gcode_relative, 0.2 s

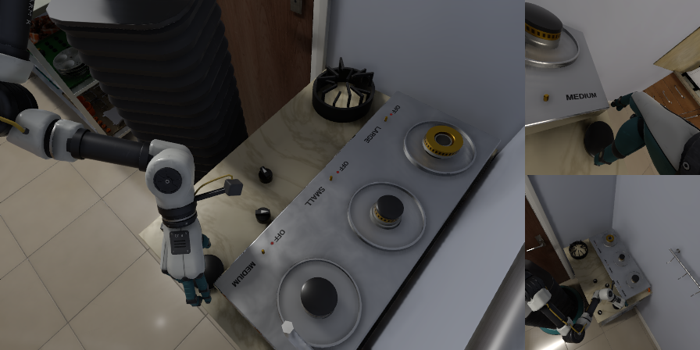R 284 -573 66, 1 -2 -100, 25 -97 2, 94, tips 15 -8 124, 24 101 126, 6 101 126, -10 41 66, -22 40 59. Base. Camera 492 -700 683, -20 50 -84, 97 22 -9

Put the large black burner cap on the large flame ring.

G91 G1 X-10.9 Y6.7 Z-11.6 A-0.1 B-0.2 C0.5 S93.8
M100 (little) 0.9 -1.0 0.6
M100 (base) 0.1 0.0 0.0
